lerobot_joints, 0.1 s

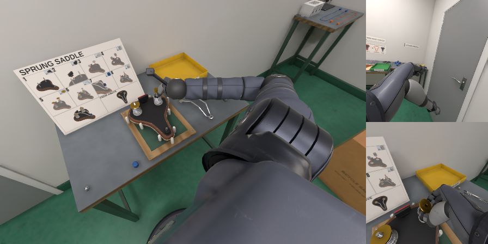R joints 12 67 -30 118 14 -69 125, 530 -395 914, 54 23 -81, 42 -91 3, 12, tips 19 28 123, 15 66 125, 7 44 67, -10 42 60, -21 40 55. L joints 29 19 1 142 -23 -99 68, 500 361 1205, 87 7 -50, -17 -89 -42, 96, tips 15 12 123, 21 -106 124, 4 -106 125, -13 -107 122, -28 -104 102. Torso joints 714. Base. Head -50 53. Camera 94 -55 1417, 38 -46 -80, -77 -64 0
{"right_j1.pos": 12.0, "right_j2.pos": 67.2, "right_j3.pos": -29.6, "right_j4.pos": 118.3, "right_j5.pos": 13.6, "right_j6.pos": -68.9, "right_j7.pos": 125.4, "right_grip.pos": 13, "right_thumb_x.pos": 19.2, "right_thumb_y.pos": 27.6, "right_thumb_z.pos": 123.2, "right_index_x.pos": 15.4, "right_index_y.pos": 65.5, "right_index_z.pos": 124.9, "right_middle_x.pos": 6.7, "right_middle_y.pos": 44.3, "right_middle_z.pos": 67.4, "right_ring_x.pos": -9.8, "right_ring_y.pos": 41.7, "right_ring_z.pos": 60.3, "right_little_x.pos": -21.3, "right_little_y.pos": 40.0, "right_little_z.pos": 54.5, "left_j1.pos": 29.4, "left_j2.pos": 19.1, "left_j3.pos": 0.6, "left_j4.pos": 142.4, "left_j5.pos": -23.1, "left_j6.pos": -99.1, "left_j7.pos": 67.5, "left_grip.pos": 100, "left_thumb_x.pos": 15.0, "left_thumb_y.pos": 12.0, "left_thumb_z.pos": 123.1, "left_index_x.pos": 21.1, "left_index_y.pos": -105.7, "left_index_z.pos": 124.2, "left_middle_x.pos": 4.0, "left_middle_y.pos": -106.2, "left_middle_z.pos": 125.3, "left_ring_x.pos": -12.6, "left_ring_y.pos": -106.9, "left_ring_z.pos": 121.5, "left_little_x.pos": -28.2, "left_little_y.pos": -104.4, "left_little_z.pos": 102.2, "t1.pos": 714.1, "forward.pos": 0.0, "left.pos": 0.0, "turn_left.pos": 0.0, "pan.pos": -50.0, "tilt.pos": 53.5}

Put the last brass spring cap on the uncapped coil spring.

{"right_j1.pos": 12.1, "right_j2.pos": 66.5, "right_j3.pos": -30.1, "right_j4.pos": 117.6, "right_j5.pos": 13.0, "right_j6.pos": -69.0, "right_j7.pos": 125.1, "right_grip.pos": 12, "right_thumb_x.pos": 15.4, "right_thumb_y.pos": 27.7, "right_thumb_z.pos": 123.4, "right_index_x.pos": 15.4, "right_index_y.pos": 62.9, "right_index_z.pos": 124.0, "right_middle_x.pos": 6.6, "right_middle_y.pos": 43.9, "right_middle_z.pos": 67.0, "right_ring_x.pos": -9.9, "right_ring_y.pos": 41.4, "right_ring_z.pos": 59.7, "right_little_x.pos": -21.1, "right_little_y.pos": 40.5, "right_little_z.pos": 53.9, "left_j1.pos": 29.7, "left_j2.pos": 19.1, "left_j3.pos": 0.4, "left_j4.pos": 142.3, "left_j5.pos": -23.3, "left_j6.pos": -99.2, "left_j7.pos": 67.5, "left_grip.pos": 100, "left_thumb_x.pos": 15.0, "left_thumb_y.pos": 11.9, "left_thumb_z.pos": 123.1, "left_index_x.pos": 21.1, "left_index_y.pos": -105.6, "left_index_z.pos": 124.2, "left_middle_x.pos": 4.0, "left_middle_y.pos": -106.2, "left_middle_z.pos": 125.3, "left_ring_x.pos": -12.6, "left_ring_y.pos": -106.9, "left_ring_z.pos": 121.5, "left_little_x.pos": -28.2, "left_little_y.pos": -104.4, "left_little_z.pos": 102.2, "t1.pos": 713.5, "forward.pos": 0.0, "left.pos": 0.0, "turn_left.pos": 0.0, "pan.pos": -49.9, "tilt.pos": 53.5}
